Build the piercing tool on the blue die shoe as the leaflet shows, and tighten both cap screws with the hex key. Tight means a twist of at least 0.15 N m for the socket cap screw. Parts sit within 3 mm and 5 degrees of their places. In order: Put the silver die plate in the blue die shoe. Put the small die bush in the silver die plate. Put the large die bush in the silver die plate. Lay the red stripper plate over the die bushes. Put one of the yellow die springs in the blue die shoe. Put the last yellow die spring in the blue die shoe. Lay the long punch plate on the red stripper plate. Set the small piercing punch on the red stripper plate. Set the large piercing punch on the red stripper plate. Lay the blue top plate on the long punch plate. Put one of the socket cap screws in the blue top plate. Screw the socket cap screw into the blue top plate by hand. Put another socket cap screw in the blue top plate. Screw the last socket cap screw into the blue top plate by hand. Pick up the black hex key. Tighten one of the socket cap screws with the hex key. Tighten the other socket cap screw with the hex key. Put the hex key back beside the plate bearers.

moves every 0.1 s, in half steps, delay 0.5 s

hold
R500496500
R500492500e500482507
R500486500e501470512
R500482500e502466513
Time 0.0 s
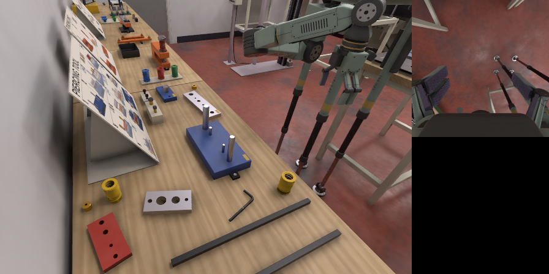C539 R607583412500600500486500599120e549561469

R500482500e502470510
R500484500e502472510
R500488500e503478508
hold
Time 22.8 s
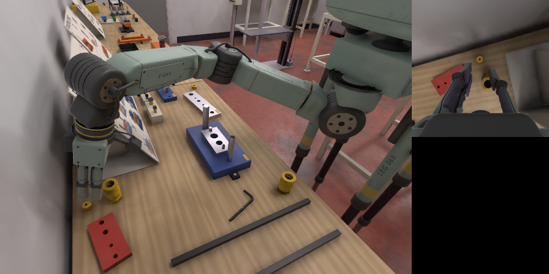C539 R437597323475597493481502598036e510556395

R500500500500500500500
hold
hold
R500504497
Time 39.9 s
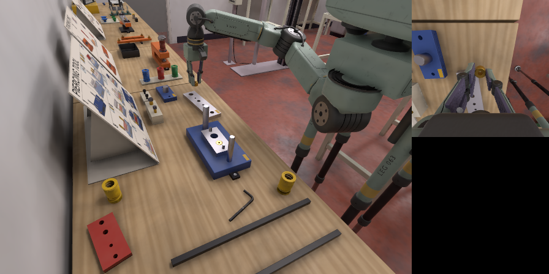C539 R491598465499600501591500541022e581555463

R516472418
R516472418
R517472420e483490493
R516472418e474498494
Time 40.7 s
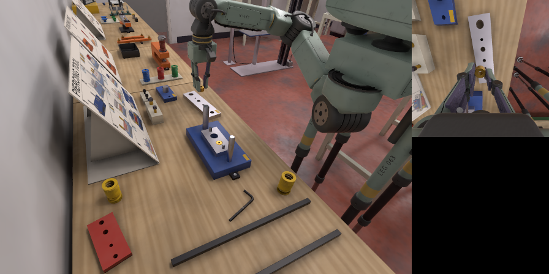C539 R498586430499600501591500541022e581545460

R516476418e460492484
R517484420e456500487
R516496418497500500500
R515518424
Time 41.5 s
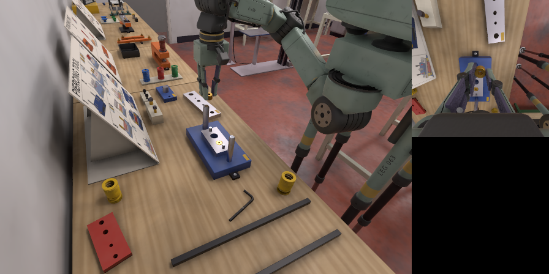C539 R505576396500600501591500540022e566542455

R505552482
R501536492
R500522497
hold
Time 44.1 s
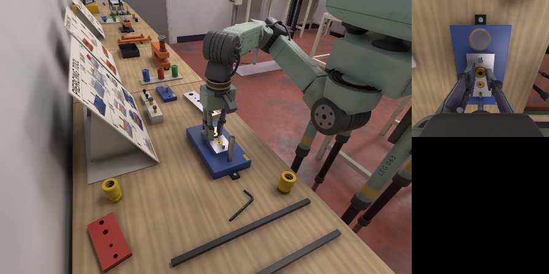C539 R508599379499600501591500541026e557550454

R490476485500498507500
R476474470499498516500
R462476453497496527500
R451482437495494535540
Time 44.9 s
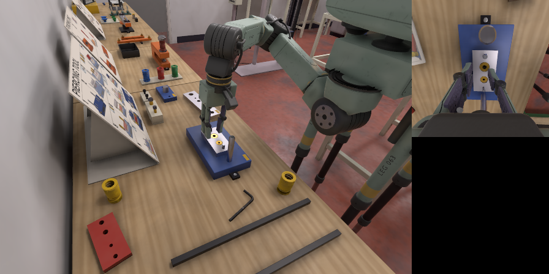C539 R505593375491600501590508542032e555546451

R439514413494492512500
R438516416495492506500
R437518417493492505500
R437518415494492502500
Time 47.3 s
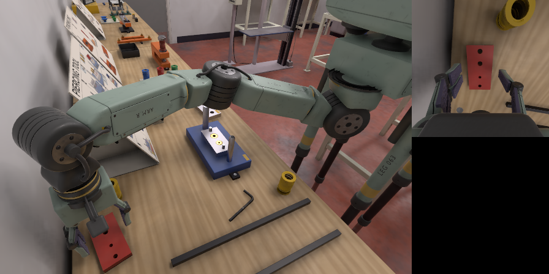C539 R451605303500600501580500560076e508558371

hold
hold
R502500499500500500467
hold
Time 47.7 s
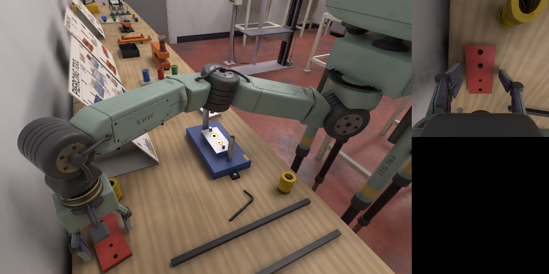C539 R451610302501600500580499560076e507560372

hold
hold
hold
hold
hold
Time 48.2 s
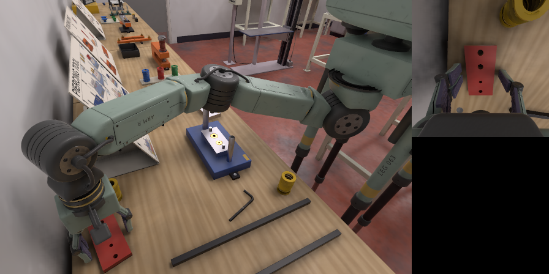C539 R451611302500600500580500560074e507560373

hold
hold
hold
hold
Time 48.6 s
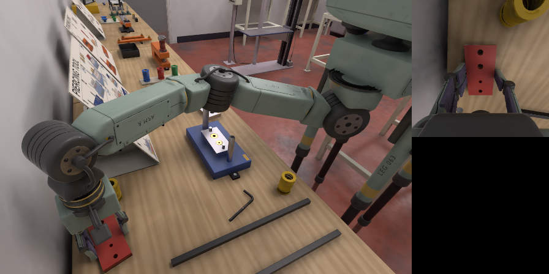C539 R451611302500600500580500560056e507560373

hold
R500494500
R501486502
R506470508
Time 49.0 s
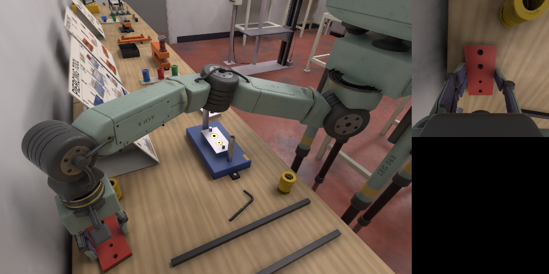C539 R451610302500600500580500560056e507560373

R513454518500502500500
R526438533500504500500
R538432547500504500500
R548438557500504500500e516456574
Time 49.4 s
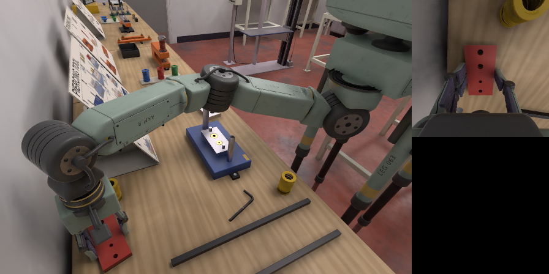C539 R451610302500600500580500560055e507560373

R549448563500506500500e518464578
R551458565500506497500e523468577
R553466565500506497500
R553472565
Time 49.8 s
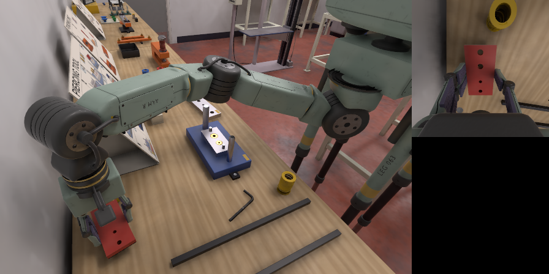C539 R456599308500600500582500558055e509554381

R554476567502506499500
R554476567
R552476566499506498500
R552476566499506498500
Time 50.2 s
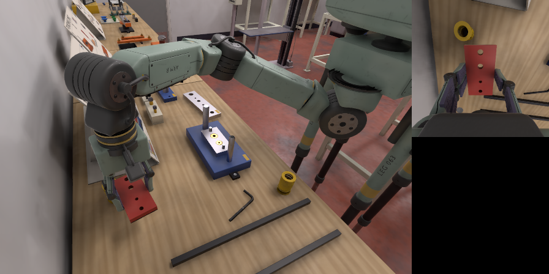C539 R466591321500600500584501555055e513547397

R553476568502506499500
R553476565502506499500
R552476564500506500500
R553476565499506498500
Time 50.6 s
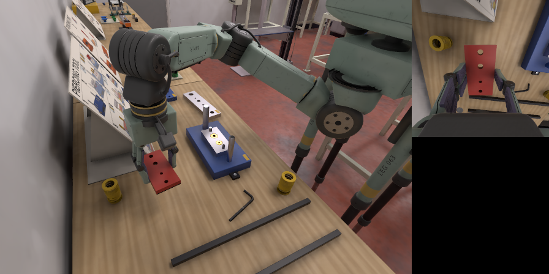C539 R477587335499600500586501552055e520544413

R553476565500506497500
R554478567500506497500
R553480568502506499500
R552486566500506500500
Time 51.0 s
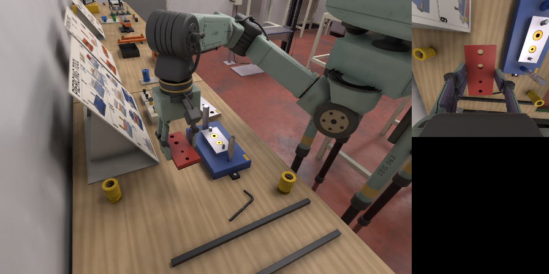C539 R488582348499600500588501548055e530542427

R549496563
R544512555499504498500
R536526543500504497500
R522540528e530520528
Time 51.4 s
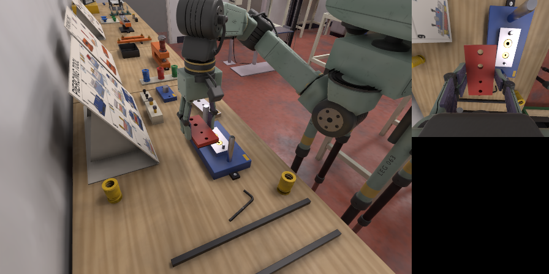C539 R499578362499600500590501544055e541542439

R510546515
R505548507
R502540503500502500500
R500530500
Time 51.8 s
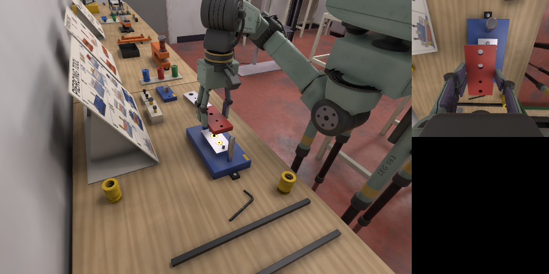C539 R509581373499600500591501541055e551546449

R500516500
R500506500
hold
hold
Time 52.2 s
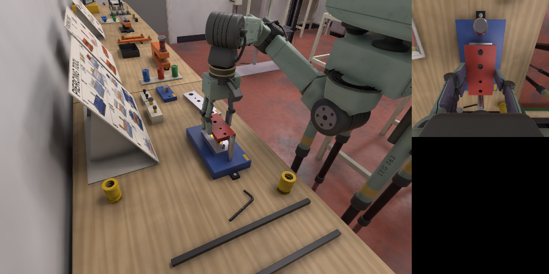C539 R510591375500600500591500541055e553550452

hold
hold
R502500499
R502502499500498500500
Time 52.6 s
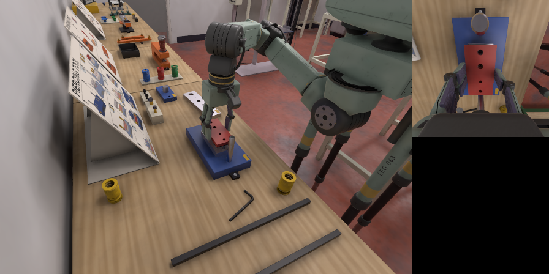C539 R510594375500600500591500540055e553552452

R500506500
R500508500
R501508502
R501506502
R500506500
R500508500
R500508500
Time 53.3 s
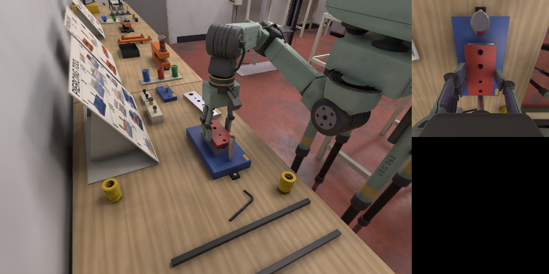C539 R510595375500600500591500541055e553553453

R500506500
R500504500
hold
hold
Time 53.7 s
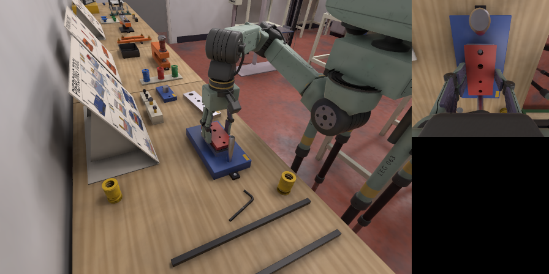C539 R510597375500600500591500541055e553554453

R500496500
hold
hold
hold
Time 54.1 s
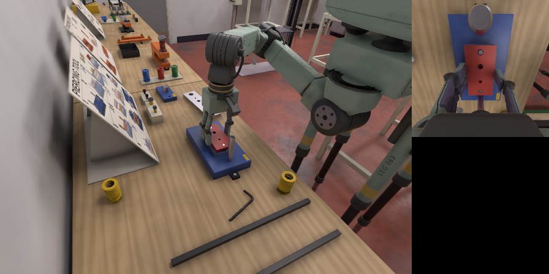C539 R510599375500600500591500541055e553554453

R500500500500500500512
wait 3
R500498500
R502494499
R502484499
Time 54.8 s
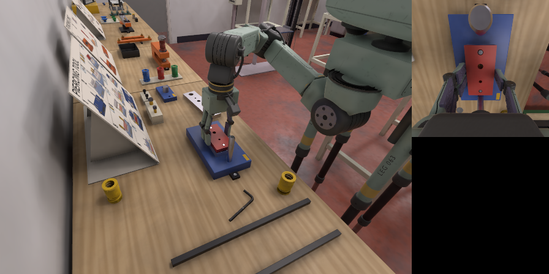C539 R510599375500600500591500541064e553554453

R500468500
R500452500501500502500
R500440500
R500436500
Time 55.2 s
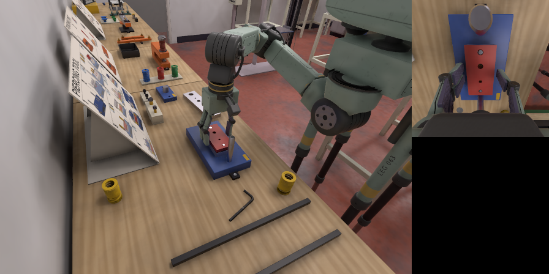C539 R510598375500600500591500541068e553554453

R500442500
R500454500
R500468500
R500480500
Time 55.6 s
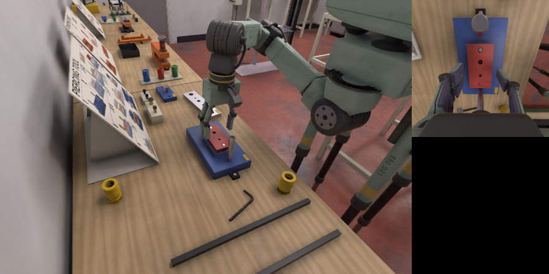C539 R510589375499600500591501541068e553550452

R500492500
hold
hold
B499498500
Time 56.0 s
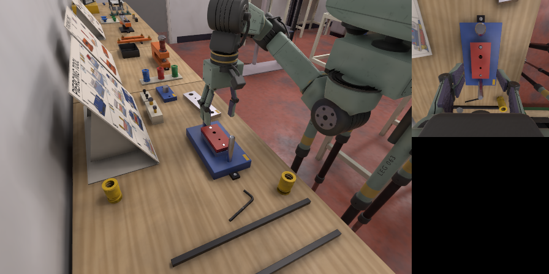C539 R510579375499600500591501541068e553545450

B494493500
B486484500
B478474500
B473467500
B471465500
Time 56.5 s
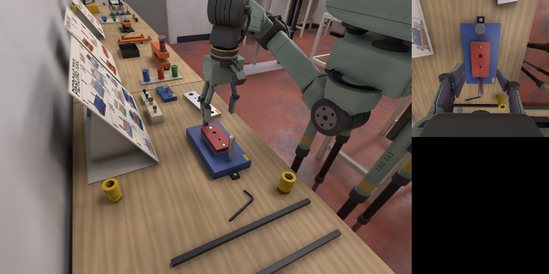C539 R510578375499600500591501541068e553545450

B471465500
B475470501
B481477501
B489487500
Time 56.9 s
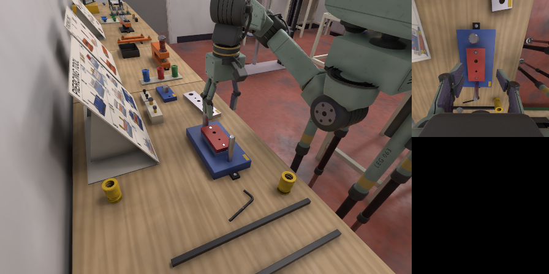C539 R513578385499600501591500541068e557545461

hold
hold
hold
hold
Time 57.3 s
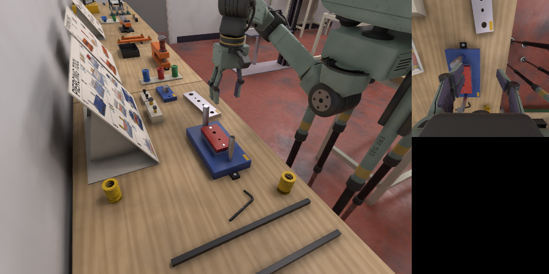C539 R518578402499600500591501541068e561545477

hold
R502496496500502503500
R504494492499504506500
R512494479495510511500
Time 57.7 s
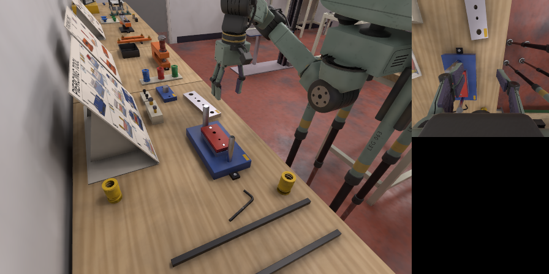C539 R518578404499600500591501541068e561545479

R519498465493516517500
R526506447490522527500
R533512433486528529487e510488500
R539516426481532528500e494498495
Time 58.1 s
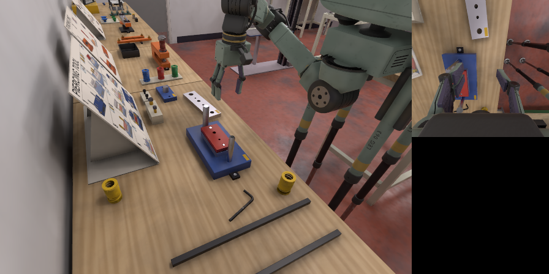C539 R519577403497600500592502540068e562544479

R539516426479532522500e475504488
R540518425478530513500e461504479
R540518425476530505500e444508469
R542520424475530496500e430516456
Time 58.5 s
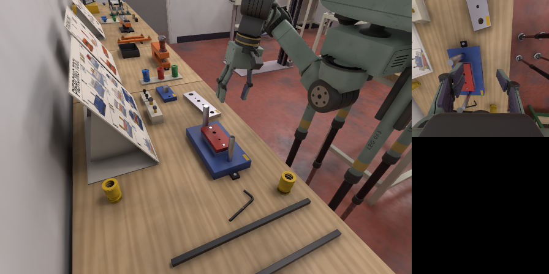C539 R524578393480598495595521525067e565541479

R540518425476530490500e433508450
R541518427479528488500e435504443
R543518426481528484500e427510431
R543520423482530481500e419520420
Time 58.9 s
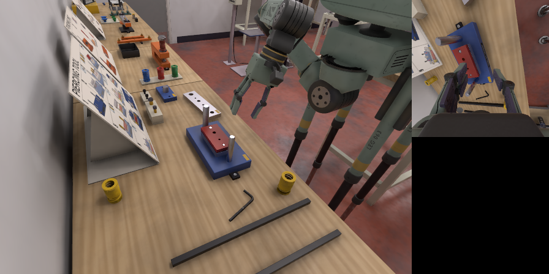C539 R532582378467594488594533499055e557541474

R540518425485530479500e426520415
R543518426488530479500e437510410
R542518428491530480500e447508410
R539516433491528484500e454508415
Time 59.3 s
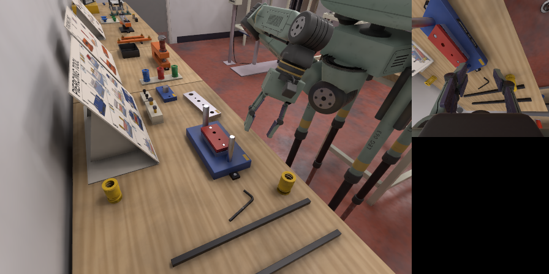C539 R541586362471594480594524475055e542543462

R530514445494524487500e460518423
R522510462494516492500e475514444
R513506476497510495500e489504471
hold
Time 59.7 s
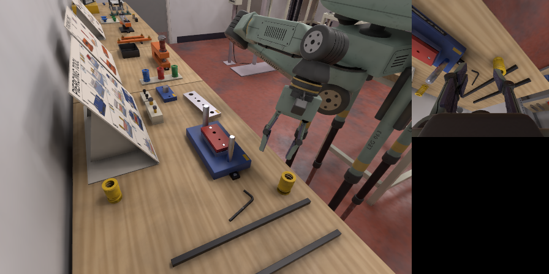C539 R549590347480595478588508453055e529545444

hold
hold
R500508500
R500520500
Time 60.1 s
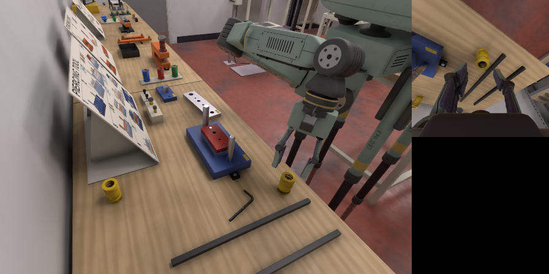C539 R554592338483596477581500442055e523547432

R500534500
R500538500
R500534500
R500526500
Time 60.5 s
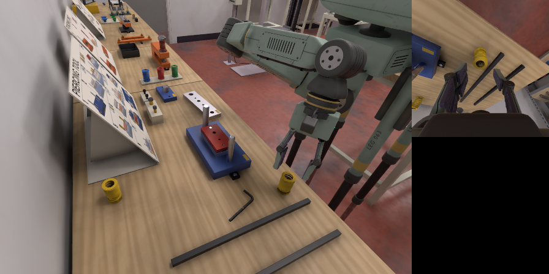C539 R554592338483596477581500442055e523547431

R498514501
hold
hold
R500500500500500500467
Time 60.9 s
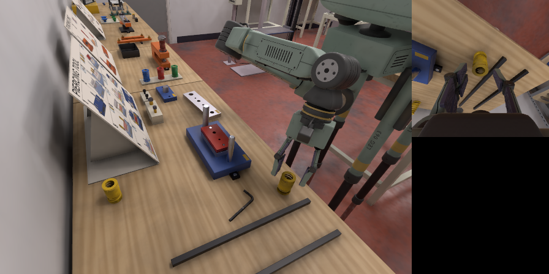C539 R554599338483596477581500442055e522549431

hold
hold
hold
hold
hold
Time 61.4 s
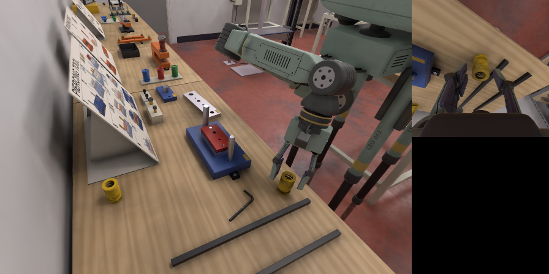C539 R554601338483596477581500442055e522550432

hold
hold
hold
hold
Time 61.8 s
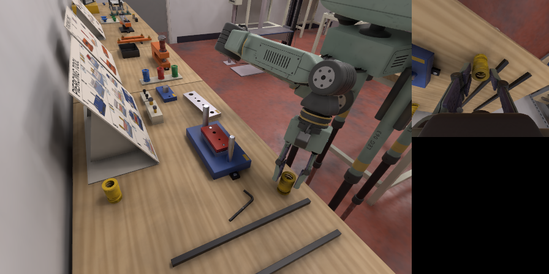C539 R554601338483596477581500442034e522550432

R500494500
R498484501
R490468507500502500500
R479456512500508500500
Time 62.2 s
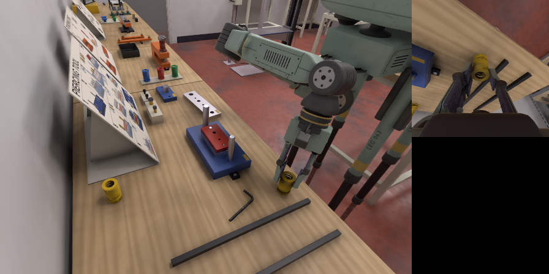C539 R554601338483596477581500442034e522550432

R459442522500514500500
R444432528502520499500
R431426534502524499500
R424426539501526502500e521488537
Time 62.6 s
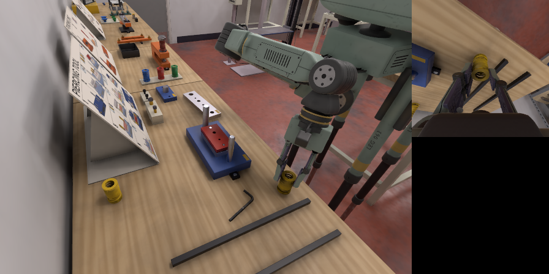C539 R553599338483596477581500442034e523549433

R421426541501526502500
R423430540501526502500
R426442537501526502500
R432456536500524503500
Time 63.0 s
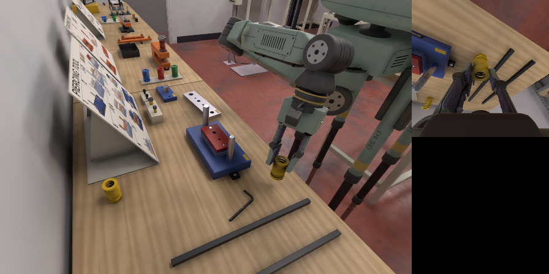C539 R544587343482596479574499433034e527546440

R446478528500518503500
R462498519498512501500
R481512508500506500500
R493514505
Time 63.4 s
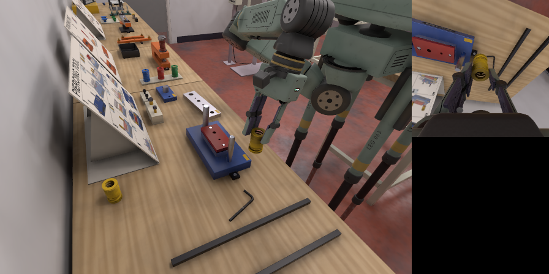C539 R529572351478596483561500421034e531543446

hold
R500502500
hold
hold
